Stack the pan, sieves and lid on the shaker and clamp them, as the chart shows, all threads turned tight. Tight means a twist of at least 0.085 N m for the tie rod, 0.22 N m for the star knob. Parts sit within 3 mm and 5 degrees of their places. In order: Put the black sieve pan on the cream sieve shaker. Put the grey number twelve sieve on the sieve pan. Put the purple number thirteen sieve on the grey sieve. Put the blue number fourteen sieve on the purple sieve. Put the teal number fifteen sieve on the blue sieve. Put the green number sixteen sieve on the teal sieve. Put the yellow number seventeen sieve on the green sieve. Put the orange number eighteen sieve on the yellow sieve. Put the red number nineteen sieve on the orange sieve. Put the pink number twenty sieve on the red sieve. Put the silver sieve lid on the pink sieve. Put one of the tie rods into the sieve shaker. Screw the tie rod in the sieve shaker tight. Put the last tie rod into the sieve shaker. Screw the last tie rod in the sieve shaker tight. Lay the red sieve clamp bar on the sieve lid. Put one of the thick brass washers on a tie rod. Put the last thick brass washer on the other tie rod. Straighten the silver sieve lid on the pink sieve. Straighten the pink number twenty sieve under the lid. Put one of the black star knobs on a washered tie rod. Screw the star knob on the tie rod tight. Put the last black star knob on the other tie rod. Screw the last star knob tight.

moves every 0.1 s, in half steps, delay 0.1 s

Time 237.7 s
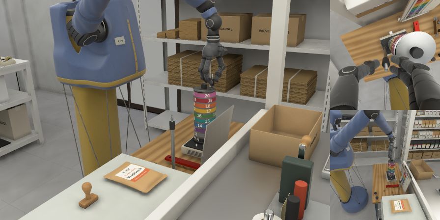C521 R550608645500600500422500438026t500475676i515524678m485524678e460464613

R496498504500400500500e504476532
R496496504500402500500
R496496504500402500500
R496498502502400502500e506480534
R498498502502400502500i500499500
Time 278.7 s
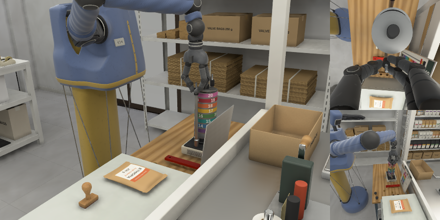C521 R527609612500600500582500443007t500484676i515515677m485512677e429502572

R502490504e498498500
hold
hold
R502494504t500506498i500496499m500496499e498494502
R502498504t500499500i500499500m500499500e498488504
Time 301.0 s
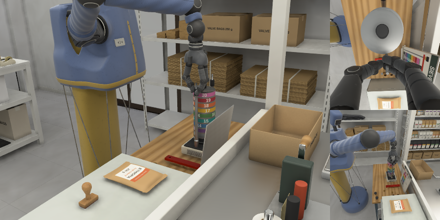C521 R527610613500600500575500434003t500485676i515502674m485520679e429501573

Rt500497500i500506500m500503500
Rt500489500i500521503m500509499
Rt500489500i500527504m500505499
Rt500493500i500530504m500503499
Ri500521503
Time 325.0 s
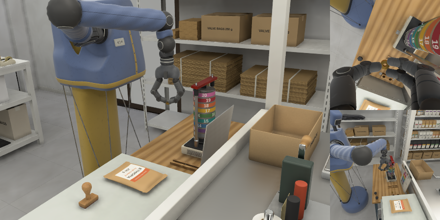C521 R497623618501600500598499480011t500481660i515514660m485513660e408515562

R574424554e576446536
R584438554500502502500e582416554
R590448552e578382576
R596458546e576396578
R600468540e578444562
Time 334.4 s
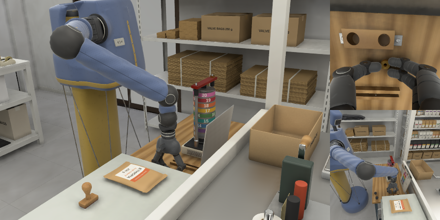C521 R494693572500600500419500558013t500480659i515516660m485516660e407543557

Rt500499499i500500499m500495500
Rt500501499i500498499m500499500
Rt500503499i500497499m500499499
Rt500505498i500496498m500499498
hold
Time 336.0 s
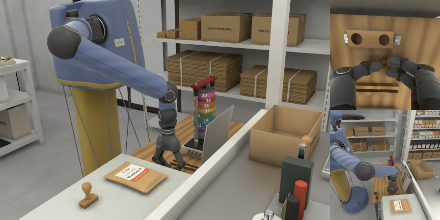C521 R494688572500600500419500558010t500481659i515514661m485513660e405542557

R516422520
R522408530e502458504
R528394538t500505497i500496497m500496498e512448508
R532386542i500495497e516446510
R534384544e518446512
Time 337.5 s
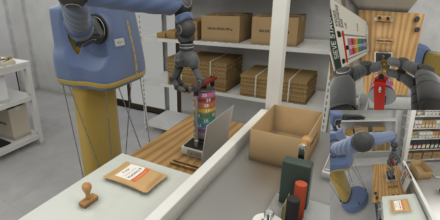C521 R518605601501600500418501557010t500481659i515514660m485513660e416499570

R556468572e564416562
R544492558e550436552
R528502538e532472528
R510504516
R500502504
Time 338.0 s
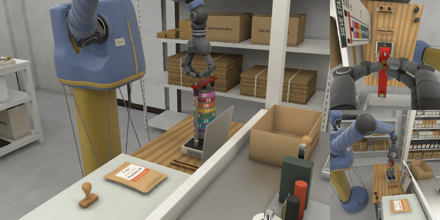C521 R531597617499600500417500556010t500481659i515514660m485513660e431482583

hold
hold
hold
hold
hold
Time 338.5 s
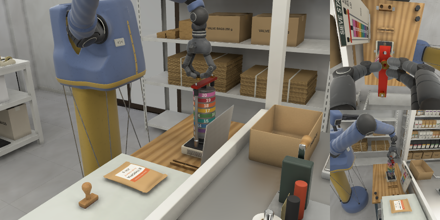C521 R531598617500600500417500556010t500481659i515514660m485513660e431482583

R500498502
hold
hold
hold
R490500490
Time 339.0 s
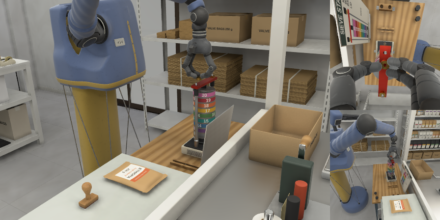C521 R531598617500600500417500556010t500481659i515514660m485513660e431482583

R482504476
R480506474
R486508484
R494510496
R500510502
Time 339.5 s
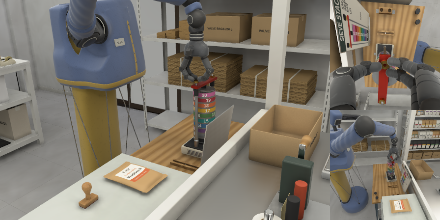C521 R528600612500600500417500556010t500481659i515514660m485513660e427484580

hold
hold
hold
R498508504
R500518504
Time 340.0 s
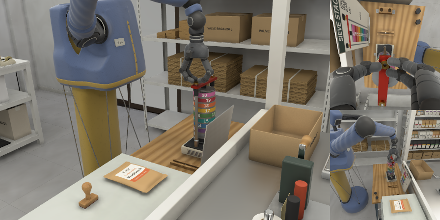C521 R528602612500600500417500556010t500481659i515514660m485513660e428485580

R500514504
Rt500504498i500496498m500497499
Rt500501500i500499500m500499500
R500500504t500499500i500501500m500501500
Rt500498500i500503500m500503500
Rt500496500i500504500m500504500
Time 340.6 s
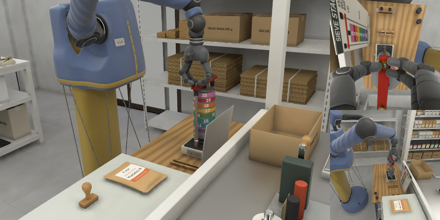C521 R528605612500600500417500556011t500480659i515514660m485513660e428486579

Rt500495500i500505500m500505500
Rt500495500i500507500m500508500
Rt500497499m500507500
Rt500499499
hold
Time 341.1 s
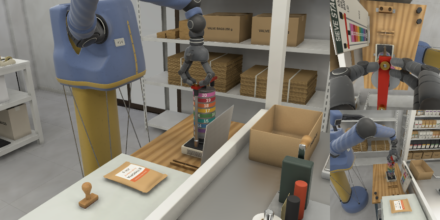C521 R528605612500600500417500556025t500474659i515522660m485522660e428487579

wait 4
R498496502
hold
hold
hold
R498480504t500493501i500508500m500508500e494490504
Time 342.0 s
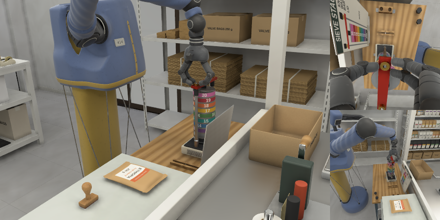C521 R528605612500600500417500556026t500475658i515523660m485523660e428487579

R500460504500498500500t500488504i500516507m500516507
R502450508498494500500t500484513i500522518m500522518
R504456512498490500500t500474517i500521515m500521515
R508472516500486502500t500471513i500521509m500521509
R510490518500480502500t500470506i500524503m500523503
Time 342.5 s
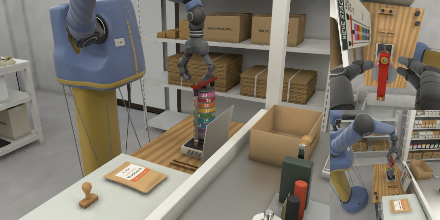C521 R528596613500600500415500552067t500456671i515546675m485546675e427481582

R510498520500478502500t500480501i500523501m500523501
R510498522500478502500
R510498522500478502500e520492512
R510500520500478502500t500499500e520492512
R510500522500478502500m500501500
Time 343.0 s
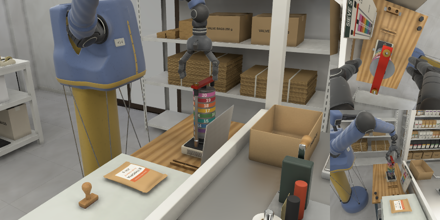C521 R531595617498600500406499534125t500426677i515573678m485573678e432479585

R510500522500478502500
R510498522500478502500
R510498522500478502500
R510498522500478500500
R510498520500478500500
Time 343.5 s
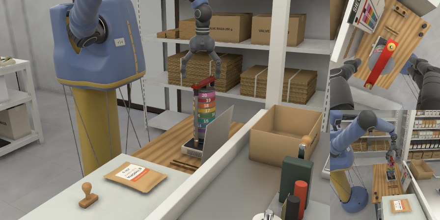C521 R534596623496600499401496512126t500425677i515573678m485574678e438477590

R510498520502478502500
R512500522502478502500
R512500522500478502500e522494516
R510498520500480502500e520492518
R508498520500480502500
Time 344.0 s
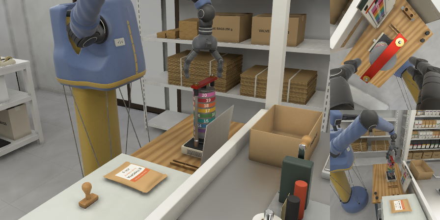C521 R537596627495600499400495493126t500425677i515573678m485574678e443475593

R506498518500482502500
R504498512500490500500
hold
hold
hold
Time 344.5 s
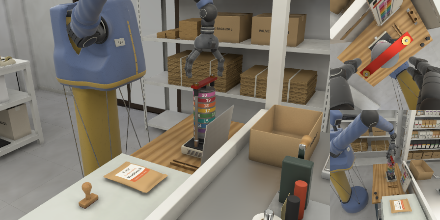C521 R539596630494600498402494481126t500425677i515573678m485574678e446474595

R500512504
R500528504
R500542504
R500546502
R498544502500500500500
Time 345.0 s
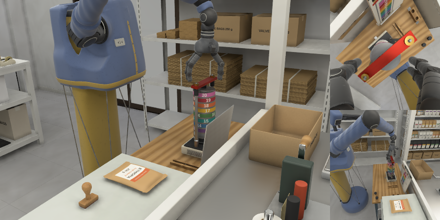C521 R539602630494600499402494481126t500425677i515573678m485574678e448477594

R498538504
R500528504e512516494
R500520504
R500510504
hold
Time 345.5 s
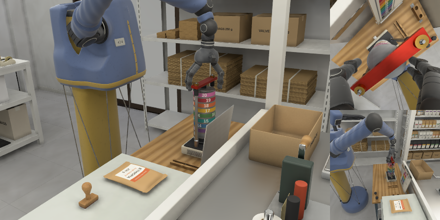C521 R539612630494600499402494481126t500425677i515573678m485574678e451482592

hold
Rt500505500i500496500m500495500
Rt500512500i500488500m500487500
Ri500488500m500487500
Rt500508500i500488500m500487500
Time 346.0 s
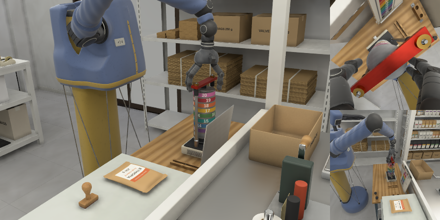C521 R539613630494600499402494481117t500430677i515569678m485569678e451483592

Rt500504500i500501500m500500501
Rt500504499i500502500m500502500
Rt500495500i500497500m500497500
Rt500497500i500493500m500493500
Rt500502501i500490500m500490500
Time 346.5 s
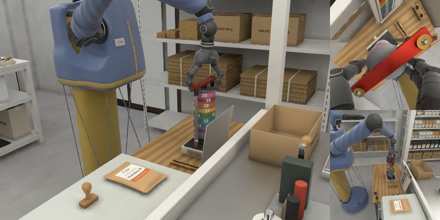C521 R539613630494600499402494481104t500437676i515564678m485563678e451483592

Rt500506501i500490501m500490501
Rt500509500i500488500m500488500
Rt500509500
Rm500489500
hold
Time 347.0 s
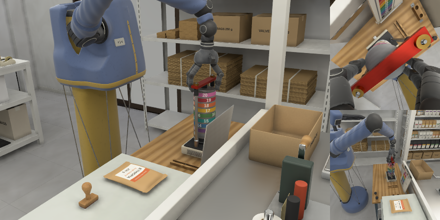C521 R539613630494600499402494481100t500436677i515559678m485559678e451483592

Rm500490500
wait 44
R500496504
hold
hold
hold
hold
hold
hold
hold
hold
hold
hold
hold
hold
hold
hold
hold
hold
hold
hold
hold
hold
hold
R502498506
hold
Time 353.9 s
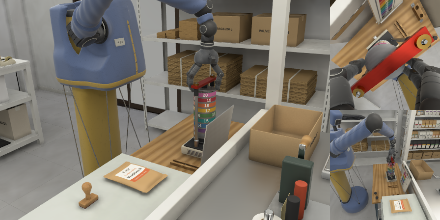C521 R539613630494600499402494481100t500436677i515559678m485558678e451483592

R504498506
R502500506502500500500
R500500506506500498500
R500502504506500496500
R500504502506500496500
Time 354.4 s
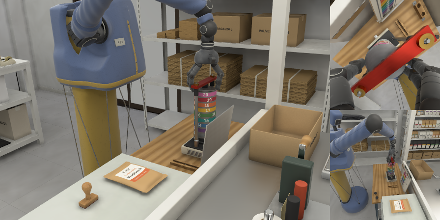C521 R539613631496600501402496481099t500436677i515558678m485558678e450484591

R498504502506500496500
R498504502506498496500
R498504504506498496500i500494501
R498504504506500498500
Ri500494500
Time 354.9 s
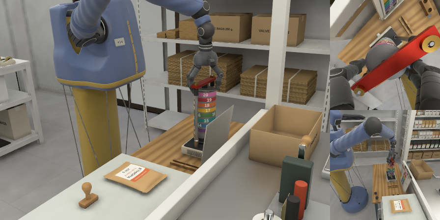C521 R539614631500600507402501480097t500437677i515557678m485557678e445487586

R500502504502500500500
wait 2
Rt500506500i500495500m500494500
R500500504t500502500i500498500m500498500
R500498504t500499500i500501500m500501500
Rt500498500i500502500m500502500
Rt500496500i500503500m500503500
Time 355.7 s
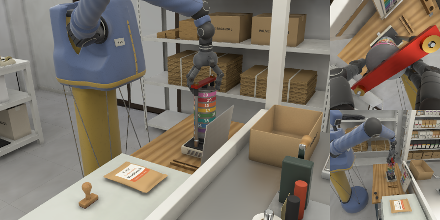C521 R539614630500600508402502480098t500437677i515558678m485558678e444488585

R498496504t500495500i500504500m500504500
R498490504496500500500i500507500m500507500
R500486504492500500500t500499500m500505500
R500484504488500500500i500503500
R502484504488500500500
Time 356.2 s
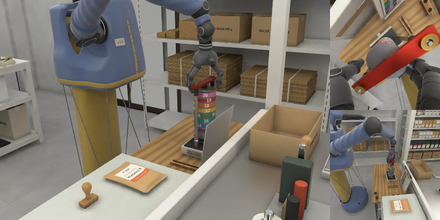C521 R539613631500600506402501480111t500432677i515565678m485565678e445486586

R506488504
R506494502
R506498502
R506496506498500500500i500498501
R506496508i500497501
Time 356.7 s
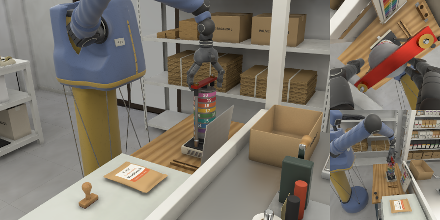C521 R540611630500600501402500480112t500433677i515568678m485567678e447484589

R506496510i500496501m500498501
R504498508i500495501m500497501
Ri500494501m500496501
R502498504i500493501
Ri500493501m500496500
Ri500492500m500496500
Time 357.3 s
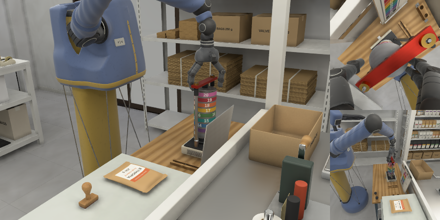C521 R541611631500600500402500480112t500433677i515568678m485567678e449483590

Rm500496500
R500502504500500504500i500492500m500496500
R500504502498500510500
R500506502498500512500i500494501
R498506502498500512500e530498522
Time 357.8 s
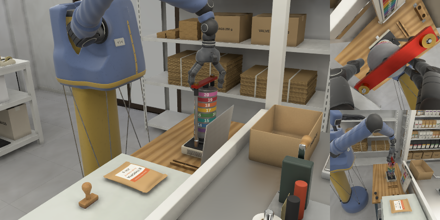C521 R541612631495600499402495480109t500433677i515565678m485564678e452483592

R496506500498500510500m500499500
R496504500498500508500
R496502500i500496501
Rm500501501
Rt500505500i500497500m500495500
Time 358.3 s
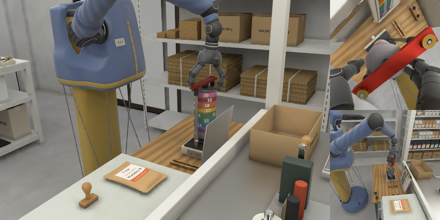C521 R540613630488599498403487481109t500433677i515564678m485564678e457482596

Rt500513500i500499500m500499500
Ri500501500m500501500
Rt500501500i500499500m500499500
Ri500494500m500494500
Rt500503500i500489500m500488500
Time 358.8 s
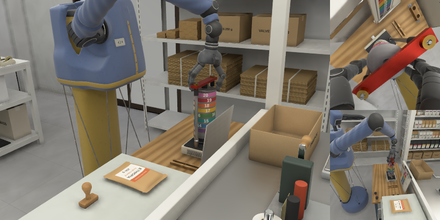C521 R540613630488599498403487481104t500440677i515566678m485565678e457482596

Rt500510500i500486500m500485500
Rt500512500i500487501
Rt500514500i500487501m500487501
hold
hold
Rm500487500
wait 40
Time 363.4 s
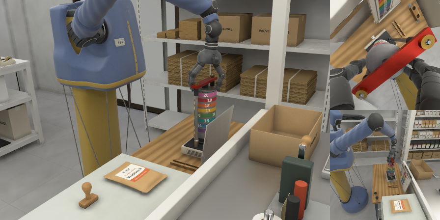C521 R540613630488599498403488481101t500439677i515562678m485561678e457482596

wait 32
Rm500488500
hold
hold
hold
hold
hold
hold
hold
hold
hold
hold
hold
hold
hold
hold
hold
hold
hold
hold
hold
hold
hold
hold
hold
hold
hold
hold
Rt500513500i500488500
Rt500506500i500494500m500494500
Rt500499500i500501500m500501500
Rt500498500i500502500m500502500
Rt500497500i500503500m500502500
Rt500496500i500503500m500503500
hold
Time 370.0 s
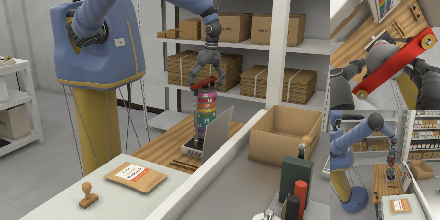C521 R540613630488599498403488480106t500436677i515566678m485564678e457482596

hold
Rt500498500i500499500
Ri500499500
hold
R500498504498502500500
R500498504498506500500
R498496504498510500500
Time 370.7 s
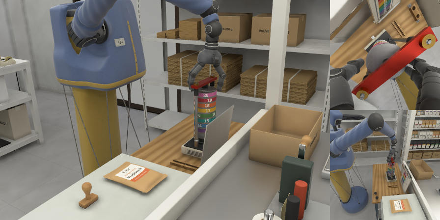C521 R540614630488599497402487482111t500433677i515566678m485566678e457482596

R498496502498510500500
R498498502498510498500
R500498504498510498500
R498496504498510498500
R500496504498510498500
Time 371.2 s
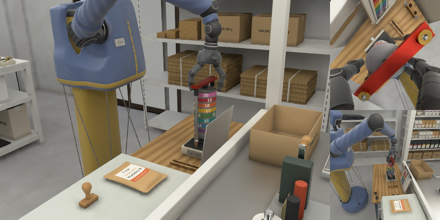C521 R540613630488599497401488491111t500433677i515566678m485566678e457483595

R500496502498510500500
R500498502498510500500
R498498504498510498500
R498496504498510498500
R498496502498510498500
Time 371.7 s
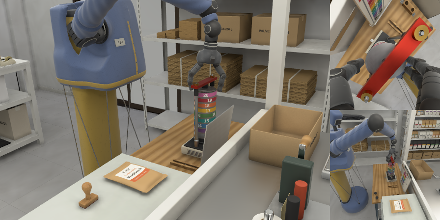C521 R540613630489599497401489501111t500433677i515566678m485566678e456484595

R498498502498510500500
R498498504498510500500
R500496504498510498500
R500496502498512498500
R498496502498512498500
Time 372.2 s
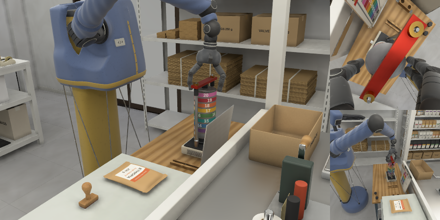C521 R540613630490599496401490511111t500433677i515566678m485566678e456484594

R498496504498510498500
R500496504498510500500
R500496504498510500500
R500498504498510498500
R498498502498510498500
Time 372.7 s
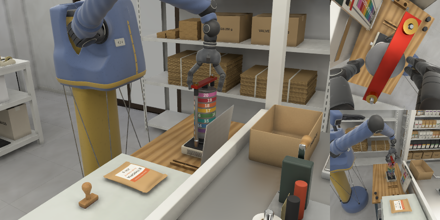C521 R540613630490599496403492522111t500433677i515566678m485566678e455485593

R498496502498510498500
R498496504498510498500e500500500
R498498504498510500500
R500496504498510500500
R500496504500510498500
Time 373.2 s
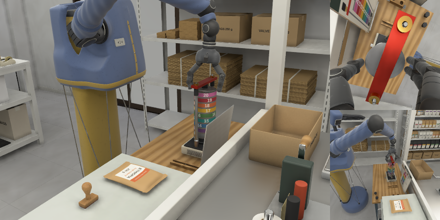C521 R540613630491599495405493531111t500433677i515566678m485566678e455485593

R498498502500510498500
R498498502498510498500
R498496504498510498500
R500496504498510498500
R500498502498510500500
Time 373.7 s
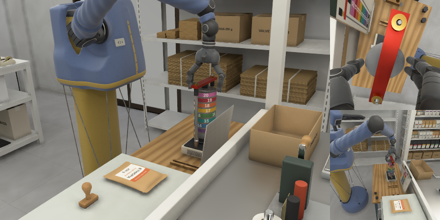C521 R539613630492600495409495540111t500433677i515566678m485566678e454486592

R500498502498510500500
R498496504498510498500
R498496504498510498500
R498496502498510498500
R500496502498510498500
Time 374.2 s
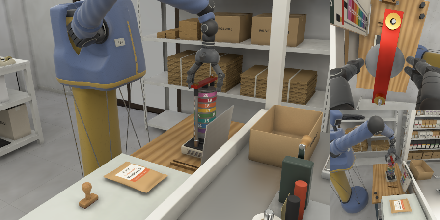C521 R539612630493600494413497549111t500433677i515566678m485566678e454486591

R500498504500510498500
R498498504500510500500
R498498502498508500500
hold
R500498504500500500500
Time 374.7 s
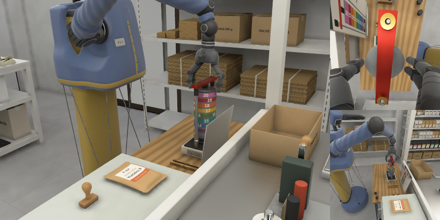C521 R539612630493600494417498556111t500433677i515566678m485566678e453487591

Rt500501500i500499500m500499500
Rt500509500i500491500m500491500
Rt500512500i500488500m500488500
R498496504i500488500m500488500
Rt500497500i500501500m500501500
Rt500503500i500497500m500499500
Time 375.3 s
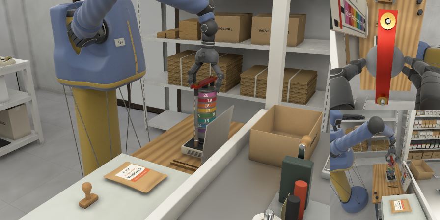C521 R539612630493600494417498556097t500438677i515559678m485557678e453487591

Rt500510500i500493500m500495500
Rt500513500i500491500m500492500
Rt500515500i500487500m500488500
Rt500516500i500486500
hold
hold
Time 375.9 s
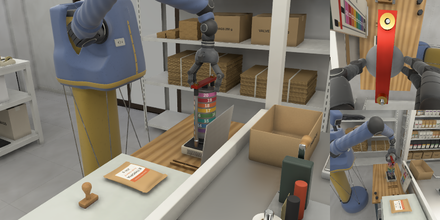C521 R539612630494600494417498556096t500439677i515558678m485556678e453487591

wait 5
R500496504
R500494504
R500492504
R500494506
R500496506
R502498506
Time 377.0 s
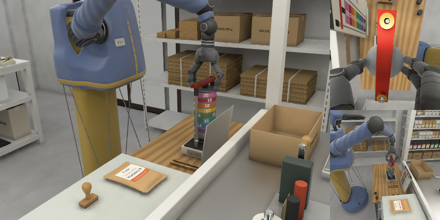C521 R539611631494600494417498556093t500441677i515557678m485555678e453487591

R502498508
Rt500512499i500489499
R500502504t500512499i500487499m500489499
R500506502502500500500t500512499i500486499m500488499
R500506500504500498500t500508499i500488499m500491499
